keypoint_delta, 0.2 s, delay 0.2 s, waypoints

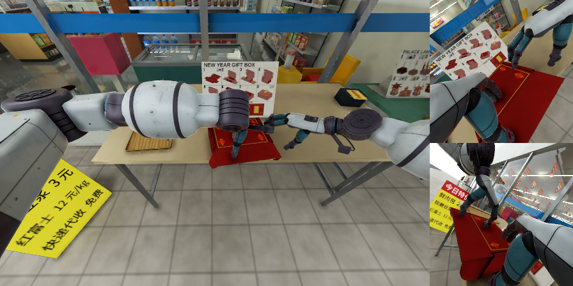R 264 436 429, -39 89 24, -74 -45 50, 104, tips 21 -4 153, 30 120 155, 6 120 154. L 88 437 388, -2 100 -5, -24 -5 -97, 85, tips 21 -5 153, 29 -111 155, 7 -110 154. Base. Head 0 48. Camera 1345, 0 74 67, 100 0 0

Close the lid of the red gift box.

R486510499497498508499500494t500501500i500499500m500499500 L501506502500496498498501489t500500500i500500500m500501501 B500500500
